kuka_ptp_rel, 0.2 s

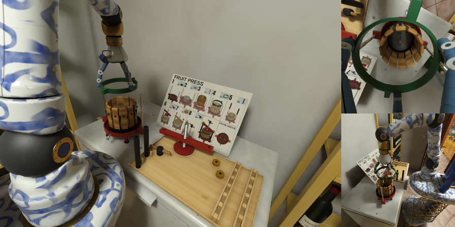R joints -25 13 7 99 -2 69 -51, 423 217 277, 0 -1 -100, 11 99 -1, 142, tips 0 -84 145, 69 39 147, -69 38 147. Torso joints 585. Base. Camera 9 -330 514, 72 48 -50, 58 -81 5

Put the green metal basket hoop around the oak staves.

PTP_REL {A1 -3.00, A2 3.08, A3 -2.58, A4 1.75, A5 0.29, A6 -4.92, A7 -1.53}
GRIP(130.7)
